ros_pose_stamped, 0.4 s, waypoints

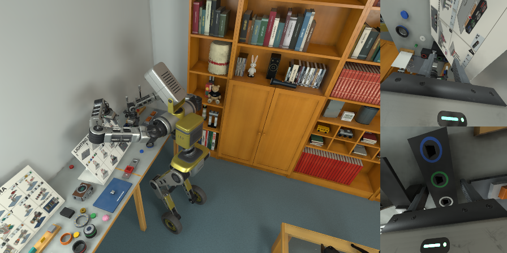R 486 12 35, 0 0 -100, 36 -93 0, 78. L 442 225 244, 11 -33 -94, 95 32 0, 45. Base. Camera -739 913 1227, 46 -63 -62, -79 -61 3
right_pose: {position: {x: 0.4857, y: 0.0117, z: 0.0346}, orientation: {x: -0.984, y: -0.181, z: -0.001, w: 0.000}}
right_gripper: {position: 0.0780}
left_pose: {position: {x: 0.4423, y: 0.2245, z: 0.2442}, orientation: {x: 0.574, y: 0.799, z: -0.103, w: 0.144}}
left_gripper: {position: 0.0449}
base: {forward: 0.0000, left: 0.0000, turn_left: 0.000}

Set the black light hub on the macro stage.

right_pose: {position: {x: 0.4858, y: 0.0116, z: 0.0372}, orientation: {x: -0.984, y: -0.180, z: -0.001, w: 0.000}}
right_gripper: {position: 0.0433}
left_pose: {position: {x: 0.4424, y: 0.2245, z: 0.2442}, orientation: {x: 0.574, y: 0.799, z: -0.103, w: 0.144}}
base: {forward: -0.0001, left: 0.0000, turn_left: 0.000}
